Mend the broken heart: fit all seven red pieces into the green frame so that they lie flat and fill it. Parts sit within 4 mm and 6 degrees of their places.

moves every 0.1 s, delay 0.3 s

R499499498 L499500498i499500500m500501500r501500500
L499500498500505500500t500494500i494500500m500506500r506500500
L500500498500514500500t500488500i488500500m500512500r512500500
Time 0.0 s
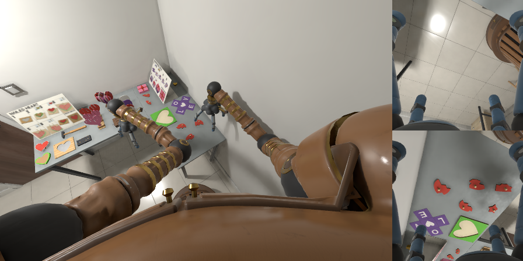C561 R523707392500600500402500481195t500390679i609500679m500609679r391500679e589654313 L393706360500600500598500519195t500610679i610500679m500390679r390500679e479642300

L500501498500525500500t500489500i488500500m500512500r512500500
L501502498500534500500t500491500i489500500m500511500r511500500
L501503498500539499500t500494500i489500500m500511500r511500500
L501503498500541499500t500495500i489500500m500511500r511500500
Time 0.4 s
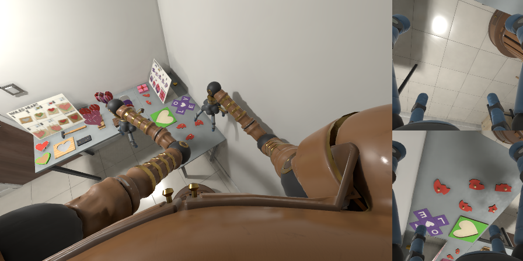C561 R523707392500600500402500481195t500390679i609500679m500609679r391500679e589654313 L394707360500600500600500498178t500599679i599500679m500401679r401500679e477646297

L500503497500541499500t500495500i489500500m500511500r511500500e483516486
L501503497501540499500t500493500i489500500m500511500r511500500
L501502498501534499500t500492500i489500500m500511500r511500500
L500502498500526500500t500491500i488500500m500512500r512500500
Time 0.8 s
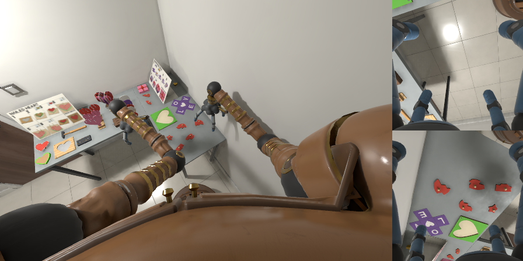C561 R523707392500600500402500481195t500390679i609500679m500609679r391500679e589654313 L394708359500600499580500440159t500592679i586500679m500414679r414500679e470655289

L500502498500527500500t500491500i488500500m500512500r512500500
L501502498500534499500t500491500i488500500m500512500r512500500e485508492
L501502498500539499500t500491500i488500500m500512500r512500500
L501502498501540499500t500491500i488500500m500512500r512500500
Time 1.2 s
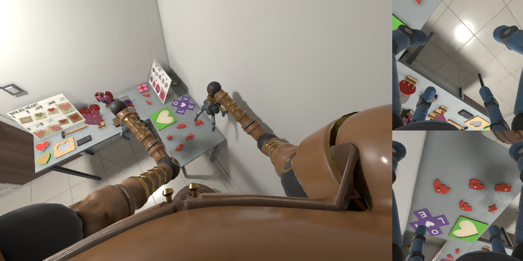C561 R523707392500600500402500481195t500390679i609500679m500609679r391500679e589654313 L395709359499600499542500409135t500582679i573500679m500427679r427500679e463660282

L501503497501540499500t500491500i488500500m500512500r512500500e484508491
L501503498500540499500t500489500i488500500m500512500r512500500
R500499499 L501502498500540500500t500488500i487500500m500513500r512500500
L501502498501540500500t500488500i487500500m500513500r513500500
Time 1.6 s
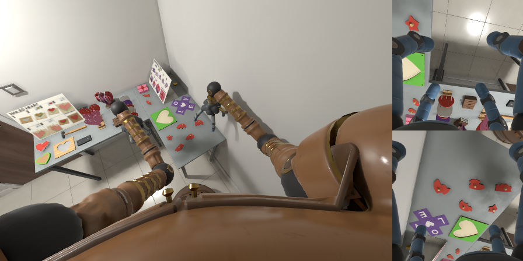C561 R523707392500600500402500481195t500390679i609500679m500609679r391500679e589654313 L396710359500600500482500402110t500570679i559500679m500441679r441500679e456665277

L501503498501541499500t500487500i487500500m500513500r513500500e489504494
L501503497500541499500t500487500i487500500m500513500r513500500
L502502498500540500500t500487500i487500500m500513500r513500500
L501502498500540500500t500487500i487500500m500513500r513500500
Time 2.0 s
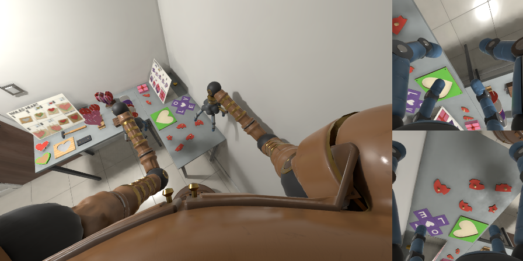C561 R523707392500600500402500481195t500390679i609500679m500609679r391500679e589654313 L397712359500600500422500437076t500554679i542500679m500458679r458500679e449668272

L501502498501540500500t500487499i487500499m500513499r513500499
L501502497501540500500t500487499i493500499m500507499r507500499e494502497
L501502497500535500500t500487499i494500499m500506499r506500499
L501501499500527499500t500489500i496500500m500504500r504500500
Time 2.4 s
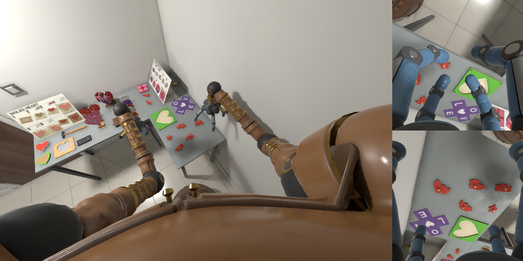C561 R523707392500600500402500481195t500390679i609500679m500609679r391500679e589654313 L398713358500600500401500487049t500539679i529500679m500471679r470500679e444670269

L504506497500528499500t500501500i498500499m500502499r502500499
L509515494500537500500t500495497i487500495m500513495r513500495
L512521492501542500500t500498500i499500500m500501500r501500500
L514523492501541500500t500497501
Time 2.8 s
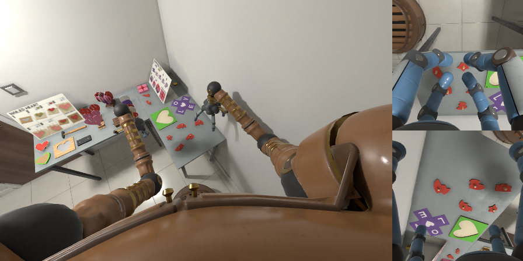C561 R523707392500600500402500481195t500390679i609500679m500609679r391500679e589654313 L399715358500600499407500536030t500527679i523500679m500477679r476500679e442670267

L511517494501530500500t500499502
L505508497500514499500t500499500i499500500m500501500r502500500
L501502498500505499500t500490494i485500492m500515492r515500492
L500501499501503500500t500498500i501500500m500499500r499500500
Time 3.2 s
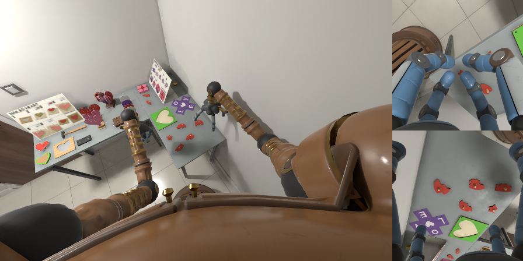C561 R523706392500600500402500481195t500390679i609500679m500609679r391500679e589654313 L404724355499600500443500582027t500525679i522500678m500478678r478500678e439673258

L500501499501502500500t500496498i495500497m500505497r505500497
L501500498500502500500t500494498i493500496m500507496r507500496
L501500498500503500500t500490495i486500493m500514493r514500493
L500500498500503500500t500494497i491500495m500509495r509500495
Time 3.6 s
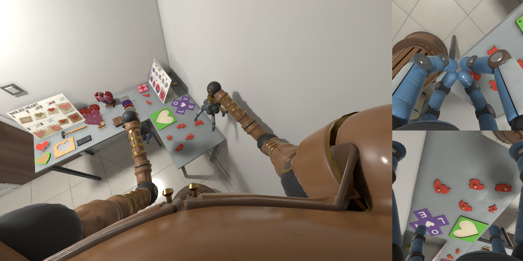C561 R523707392500600500402500481195t500390679i609500679m500609679r391500679e589654313 L405725355500600500447500585016t500520677i516500676m500484676r484500676e438673257

L500501499500503500500t500508505i512499506m500489506r488499506
L501501499500503500500t500508505i512499506r488499506
L500500499500503500500
L500500499500503500500
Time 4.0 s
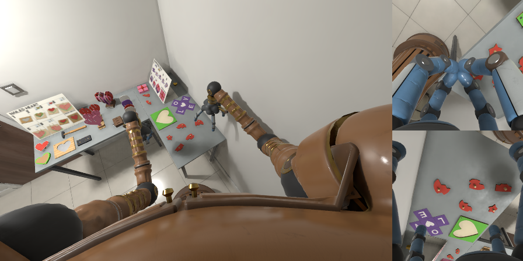C561 R523707392500600500402500481195t500390679i609500679m500609679r391500679e589654313 L405725355500600500451500587008t500515675i511501674m500488674r489501673e438673257

L500500499501502500500
L500500498501502500500e494500500
L501501497500503500500e492500500
L500501498500503500500e493500501
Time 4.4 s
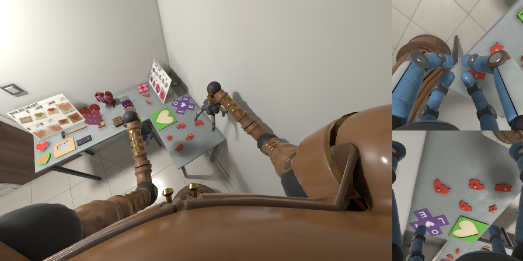C561 R523707392500600500402500481195t500390679i609500679m500609679r391500679e589654313 L405726355499600500454500589024t500522679i522500679m500478679r478500679e438673257

L500500499500503500500e492500501
L499500499500503500500e491499501
L500501498500503499500e492499500
L501502497500503499500e492500499
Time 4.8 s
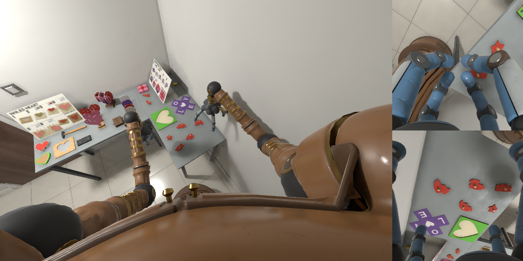C561 R523707392500600500402500481195t500390679i609500679m500609679r391500679e589654313 L405726355499600500459500591024t500522679i522500679m500478679r478500679e435673256

L501501498500503500500e492500499
L501500500501503500500e492500501
L501500500501503500500e491500501
L501501498500503500500e490499500
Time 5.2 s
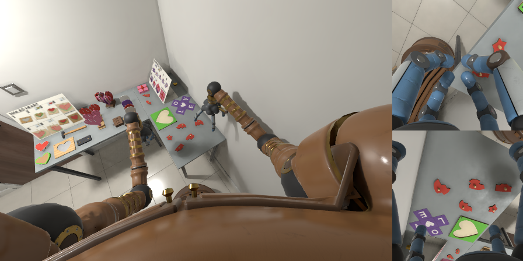C561 R523707392500600500402500481195t500390679i609500679m500609679r391500679e589654313 L406727354499600500463500593024t500522679i522500679m500478679r478500679e431674254

L501501497500503499500e490499500
L501499499500503499500e490499501
L500498501501503500500e488499502
L500498501501503500500e486498502
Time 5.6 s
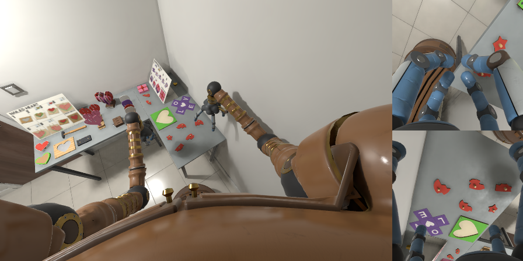C561 R523707392500600500402500481195t500390679i609500679m500609679r391500679e589654313 L406727354500600500467500594024t500522679i522500679m500478679r478500679e428674253

L499500498500503499500e485498501
L500501496500503499500e485498500
L500500497500503500500e486498500
L500499499500504500500e487498502
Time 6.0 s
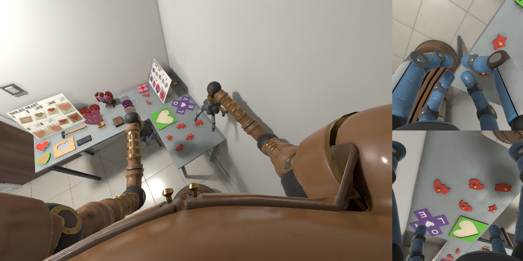C561 R523707392500600500402500481195t500390679i609500679m500609679r391500679e589654313 L406727355500600500472500596024t500522679i522500679m500478679r478500679e423673252

L500499500500504500500e486498503
L500500499500503500500e486497502
L499500498500503499500e486497501
L499499498500503499500e486497501
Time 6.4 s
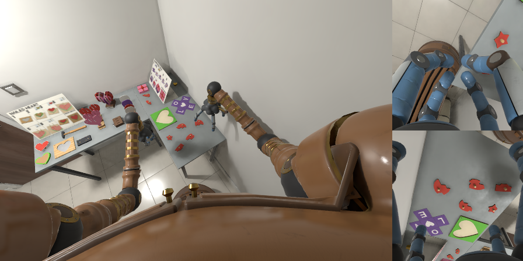C561 R523707392500600500402500481195t500390679i609500679m500609679r391500679e589654313 L407727355499600500477500597024t500522679i522500679m500478679r478500679e418673252

L500499499500503500500e487497502
L500499499500503500500e487497502
L500500498500503500500e486497501
L500500498500503500500e486497501
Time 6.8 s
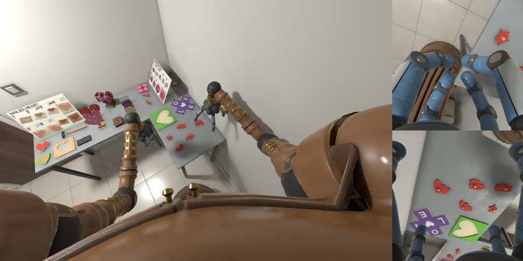C561 R523707392500600500402500481195t500390679i609500679m500609679r391500679e590654313 L407727355500600500482500598024t500522679i522500679m500478679r478500679e414672251

L500499498500503500500e486496502
L500499499500504499500e486496502
L500499499500504499500e486496503
L499500498500503500500e487496502
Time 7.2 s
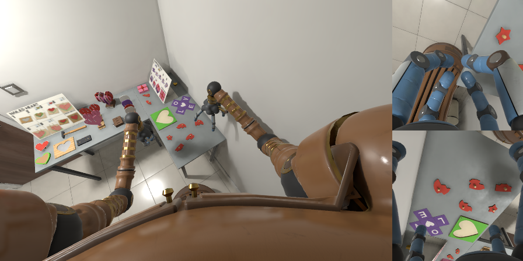C561 R523707392500600500402500481195t500390679i609500679m500609679r391500679e590654313 L407727354499600500486500599024t500522679i522500679m500478679r478500679e410671251

L500499498500503500500e487495502
L500499498500503500500e486495503
L500499499500503500500e487496503
L500499499500503500500e487496503
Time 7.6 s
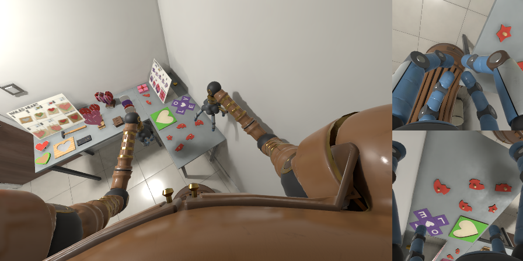C561 R523707392500600500402500481195t500390679i609500679m500609679r391500679e590654313 L406728354500600500492500600024t500522679i522500679m500478679r478500679e405670250

L500500499500503499500e487495503
L500500499500506499500e480492503
L500499499500511500500e463484505
L500499498500515500500e448476508
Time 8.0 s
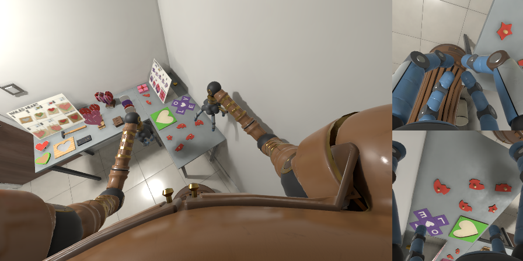C561 R523707392500600500402500481195t500390679i609500679m500609679r391500679e590654313 L407728355500600500496500600024t500522679i522500679m500478679r478500679e400669251

L499499498500517499500e443469512
L499499499500517499500e444463516
L499498499500516499500e448459520
L500498499500516499500e453456523
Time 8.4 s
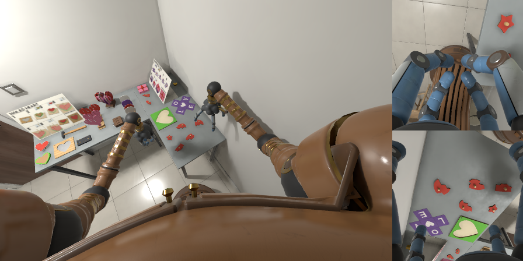C561 R523706392500600500402500481195t500390679i609500679m500609679r391500679e590654313 L407728354499600500521500598024t500522679i522500679m500478679r478500679e381659253

L501498499500512498500e465462522
L501498499500506498500
hold
hold
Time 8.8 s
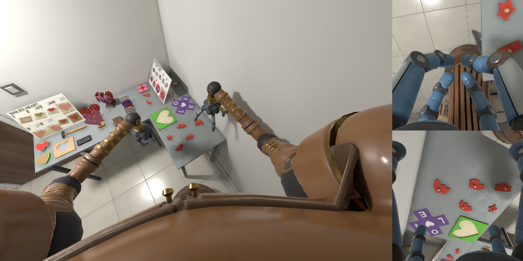C561 R523707392500600500402500481195t500390679i609500679m500609679r391500679e590654313 L406728354499600500539501592024t500522679i522500679m500478679r478500679e361642261

hold
hold
hold
L501499499
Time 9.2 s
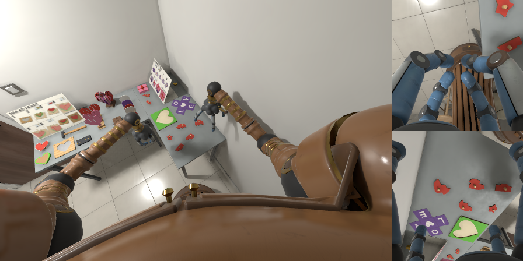C561 R523707392500600500402500481195t500390679i609500679m500609679r391500679e590654313 L407727354500600500540500591024t500522679i522500679m500478679r478500679e360641262

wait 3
B501503498
B502508493
B503514487
L498500499 B504520481
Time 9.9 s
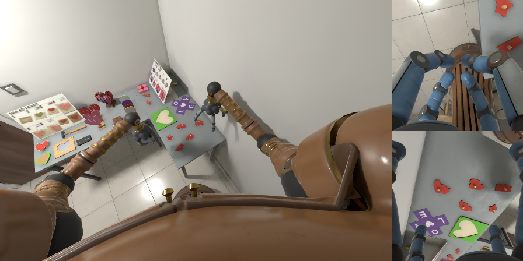C561 R523707392500600500402500481195t500390679i609500679m500609679r391500679e589654313 L407727354500600500540500592024t500522679i522500679m500478679r478500679e360641262

B505526476
B506531472
B508536467
B510541462
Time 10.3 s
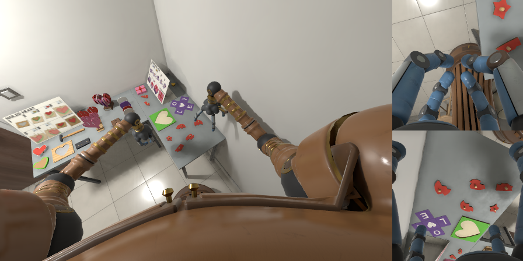C561 R523707392500600500402500481195t500390679i609500679m500609679r391500679e588654312 L406727354500600500540500592024t500522679i522500679m500478679r478500679e358641263

B511546458
B511549454
B513553451
B514556448
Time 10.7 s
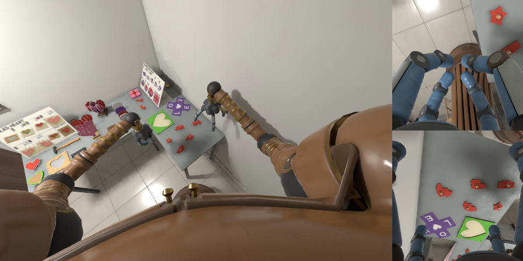C561 R523707392500600500402500481195t500390679i609500679m500609679r391500679e588654312 L406727354500600500540500592024t500522679i522500679m500478679r478500679e357641265

B514559445
B515560444
B515562443
B515563441
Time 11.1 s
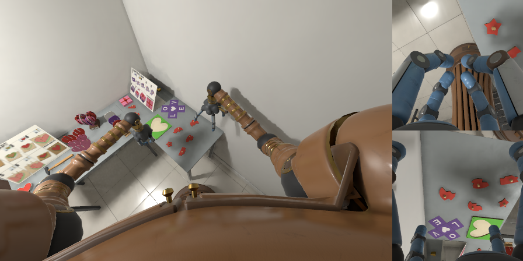C561 R523707392500600500402500481195t500390679i609500679m500609679r391500679e590654313 L407727354500600500540500591024t500522679i522500679m500478679r478500679e360641262

B516564440
B516563441
B515562442
B515561444
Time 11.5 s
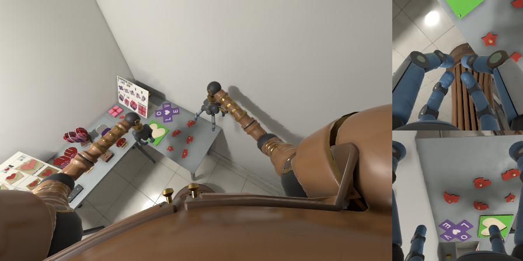C561 R523707392500600500402500481195t500390679i609500679m500609679r391500679e588654311 L407727354500600500540500591024t500522679i522500679m500478679r478500679e357641265

B515559445
B514557447
B513554450
B512550453
